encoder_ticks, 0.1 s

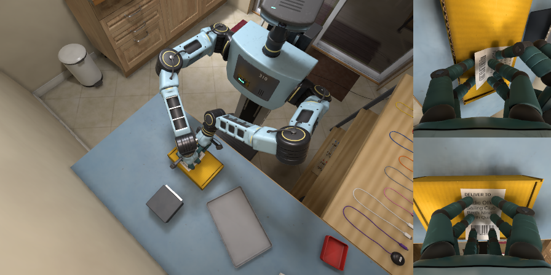R joints 100 10 -112 75 -75 73 -27, 511 -16 86, 1 0 -100, -4 -100 0, 30, tips 19 -23 131, 19 23 131, -19 23 131, -19 -23 131. L joints 110 10 -118 110 -107 64 104, 449 -14 94, 44 -2 -90, 90 -3 44, 22, tips 19 17 131, 19 -21 131, -19 -17 131, -19 17 131. Torso joints 682. Base. Camera 658 185 963, -30 -23 -93, -66 75 3
3187,2161,770,2901,1196,2878,1739,30,19,-23,131,19,23,131,-19,23,131,-19,-23,131,3303,2165,704,3303,827,2778,3227,22,19,17,131,19,-21,131,-19,-17,131,-19,17,131,682,0,0,2048

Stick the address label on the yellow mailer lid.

3175,2157,766,2890,1196,2874,1733,31,19,-24,132,19,23,132,-19,22,132,-19,-24,131,3303,2164,703,3298,832,2776,3223,18,19,17,131,19,-17,131,-19,-17,131,-19,18,131,681,0,0,2048
